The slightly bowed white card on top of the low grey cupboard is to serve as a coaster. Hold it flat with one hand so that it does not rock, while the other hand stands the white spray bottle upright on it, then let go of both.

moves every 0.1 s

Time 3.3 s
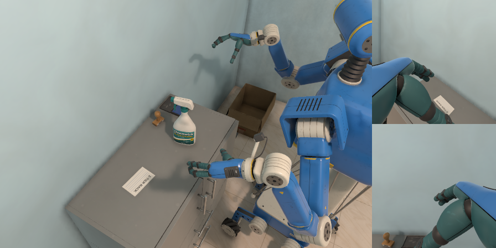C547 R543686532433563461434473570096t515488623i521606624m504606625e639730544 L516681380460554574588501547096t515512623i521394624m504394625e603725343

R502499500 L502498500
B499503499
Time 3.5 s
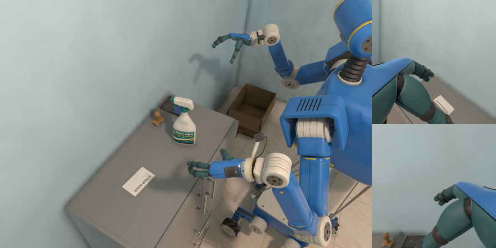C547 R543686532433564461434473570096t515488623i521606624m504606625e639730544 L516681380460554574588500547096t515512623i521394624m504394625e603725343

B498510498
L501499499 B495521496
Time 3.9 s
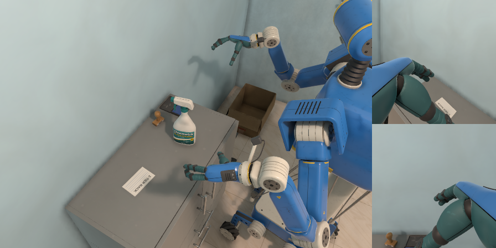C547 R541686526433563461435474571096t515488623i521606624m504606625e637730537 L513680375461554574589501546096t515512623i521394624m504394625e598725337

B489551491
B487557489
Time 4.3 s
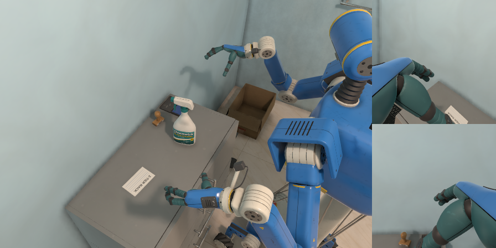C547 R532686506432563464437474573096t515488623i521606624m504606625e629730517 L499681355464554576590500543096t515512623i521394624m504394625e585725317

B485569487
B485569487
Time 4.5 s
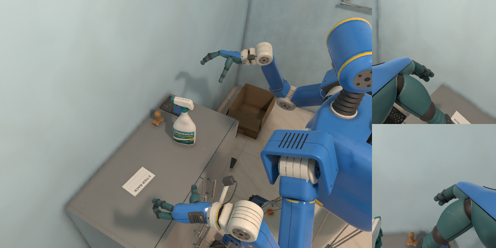C547 R526686495431563465438474574096t515488623i521606624m504606625e624730504 L490681345465554577591501541096t515512623i521394624m504394625e576725305

B486567487
B486564488
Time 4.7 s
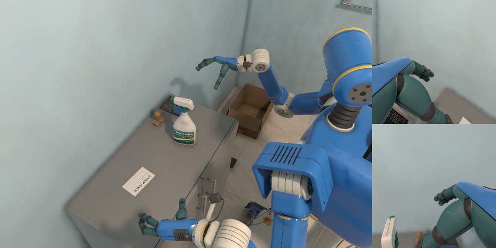C547 R521685484430564467440473575096t515488623i521606624m504606625e619730492 L482681335467554577592500539096t515512623i521394624m504394625e567725294

B487559489
B489552490
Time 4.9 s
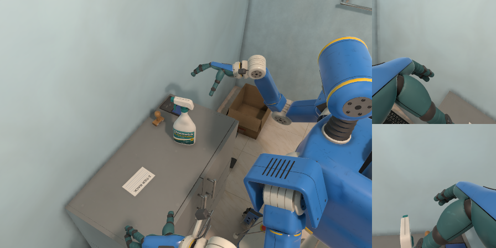C547 R516685475430564468441473576096t515488623i521606624m504606625e614730481 L475681326468554578593500538096t515512623i521394624m504394625e559725284

B491544491
B492535493
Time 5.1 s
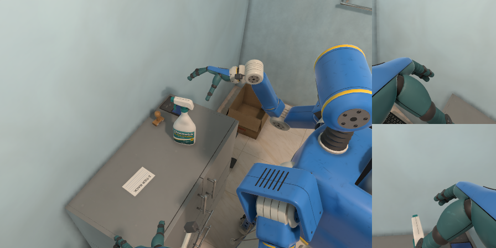C547 R512686469430564469442473577096t515488623i521606624m504606625e611730472 L469681320469554578593500537096t515512623i521394624m504394625e553725276

B494524495
B497513498
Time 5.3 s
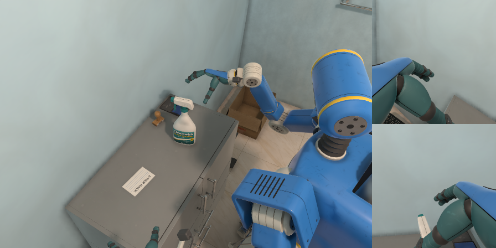C547 R511685465429564469442473577096t515488623i521606624m504606625e609731468 L467682317470554579593500536096t515512623i521394624m504394625e549725272

hold
hold
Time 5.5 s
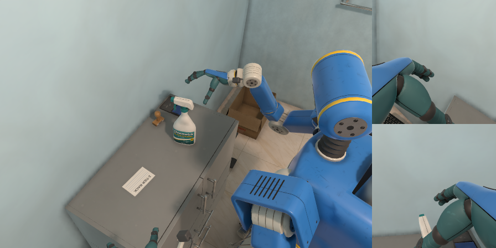C547 R511685465429564469442474577096t515488623i521606624m504606625e608731467 L467681317469554579593500536096t515512623i521394624m504394625e548725271

hold
hold
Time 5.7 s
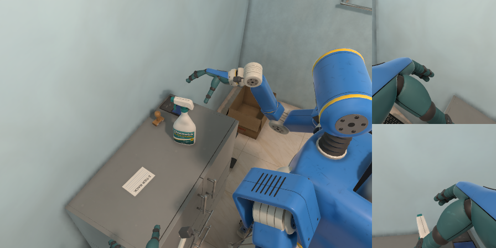C547 R512686467429563469442474577096t515488623i521606624m504606625e608731467 L468681319469554578593501536096t515512623i521394624m504394625e548725271

hold
hold
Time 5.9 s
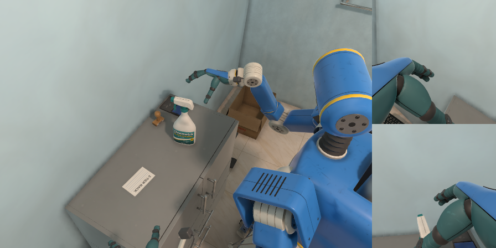C547 R511685466429563469442474577096t515488623i521606624m504606625e608730467 L467681318469554578593501536096t515512623i521394624m504394625e549725271

hold
hold
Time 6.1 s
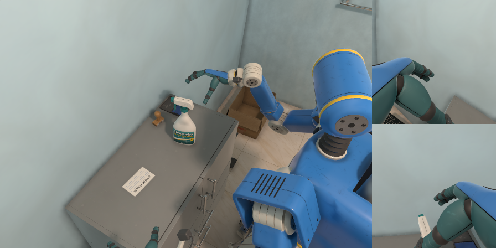C547 R511686465429564469442474577096t515488623i521606624m504606625e608730467 L467681318469554578593500536096t515512623i521394624m504394625e548725271

hold
R505505503500502500500 L493505505
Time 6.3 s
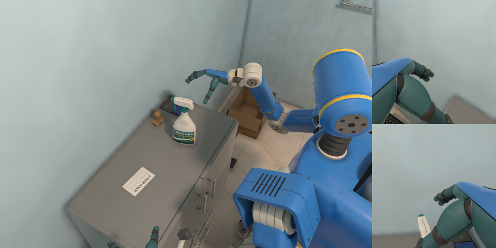C547 R511686466429564469442474577096t515488623i521606624m504606625e608730467 L467681318469554578593500536096t515512623i521394624m504394625e548725271

R508511505499504500500 L483512510
R510516507498507499500 L472520516499501501500
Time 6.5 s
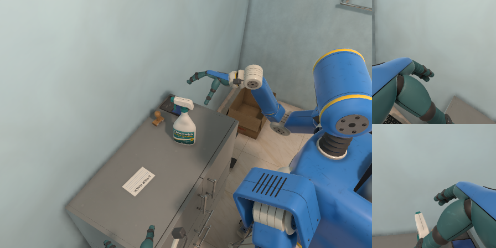C547 R512689467428564471445474579096t515488623i521606624m504606625e609732466 L463684320470554579593500536096t515512623i521394624m504394625e547726272

R511517507497510499500 L466524519497502502500
R512518507496513499500 L463528521496502503500
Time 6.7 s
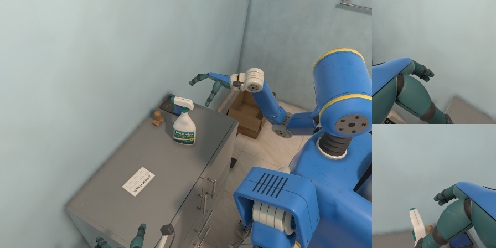C547 R514692469427564475451477584096t515488623i521606624m504606625e612734464 L455690324470555578594502534096t515512623i521394624m504394625e545728274

R512520507495514499500 L462529522496502503500
R512520506496514499500 L463529523497502503500
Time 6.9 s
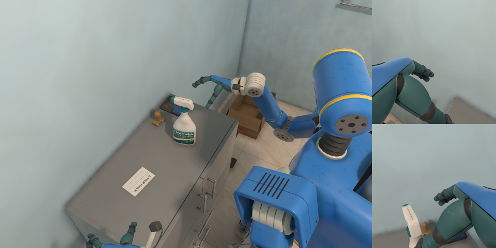C547 R516696470425563480459480589096t515488623i521606624m504606625e613737461 L448696328470557577594505533096t515512623i521394624m504394625e541730277

R511521504496514499500 L464529525496502503500
R511521502496515499500 L466531528496502503500
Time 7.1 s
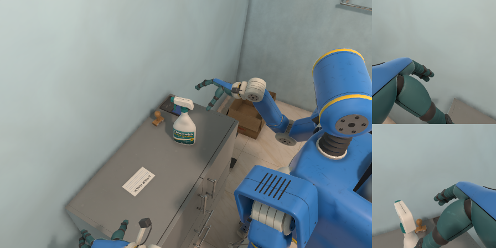C547 R518701471424563485468483593096t515488623i521606624m504606625e615740458 L440702333471558576595507531096t515512623i521394624m504394625e538731280

R509521500496515499500 L470531529496502503500
R509522497496514499500 L475533533497502503500
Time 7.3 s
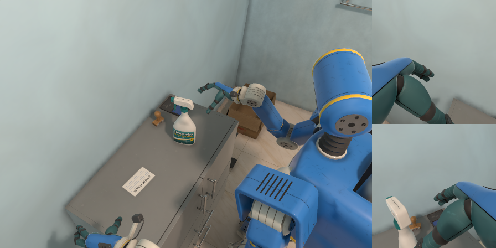C547 R520705471423563492477485596096t515488623i521606624m504606625e616743454 L434709339471559575595510529096t515512623i521394624m504394625e534733283

R507522494495514500500e504511481 L481532536497502503500
R506522491495514500500e505508487 L488532540496502503500
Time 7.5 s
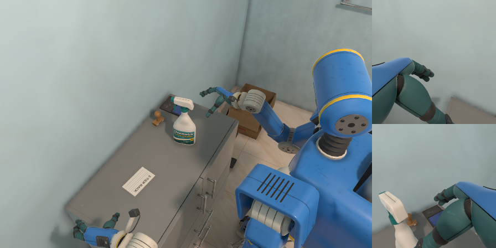C547 R521710470423563497487489599096t515488623i521606624m504606625e617745450 L430716346471560574595512527096t515512623i521394624m504394625e532736287

R504521488496514500500e504504494 L494532541496502503500
R503520487496514500500e502501499 L501531543496502503500
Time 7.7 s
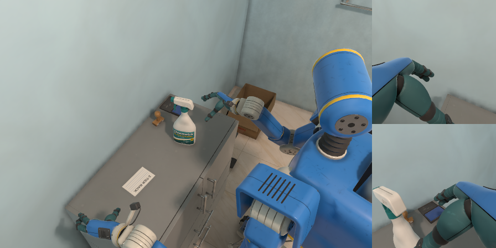C547 R521714468423563503496491600096t515488623i521606624m504606625e618746448 L429722355471562573596515526096t515512623i521394624m504394625e531738292

R503520486495514500500e499500499 L505531544497502503500
R502520486495514500500e495502492 L509529544497502503500
